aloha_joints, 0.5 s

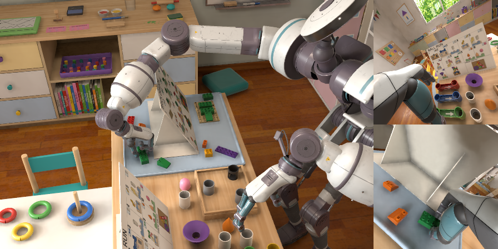R joints -52 138 60 72 -54 96 37, 728 -352 34, 0 0 -100, -97 26 0, 13, tips 21 34 153, 23 80 155, 9 55 82. L joints 106 70 -59 126 65 -84 53, 661 299 273, 0 0 -100, -100 0 0, 119, tips 22 14 152, 30 -130 154, 6 -130 154. Torso joints 363. Camera 1243 889 1255, -39 -67 -63, -85 52 -2
[1.847, 1.218, -1.023, 2.206, 1.133, -1.464, 0.923, 1.00, 0.022, 0.014, 0.152, 0.030, -0.130, 0.154, 0.006, -0.130, 0.154, -0.914, 2.409, 1.050, 1.250, -0.940, 1.672, 0.646, 0.11, 0.021, 0.034, 0.153, 0.023, 0.080, 0.155, 0.009, 0.055, 0.082, 0.363]

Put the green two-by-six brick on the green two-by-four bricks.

[1.846, 1.218, -1.024, 2.205, 1.132, -1.463, 0.923, 1.00, 0.022, 0.014, 0.152, 0.030, -0.130, 0.154, 0.006, -0.130, 0.154, -0.841, 2.415, 1.079, 1.375, -0.893, 1.676, 0.790, 0.00, 0.023, 0.051, 0.149, 0.026, 0.063, 0.150, 0.009, 0.055, 0.079, 0.363]
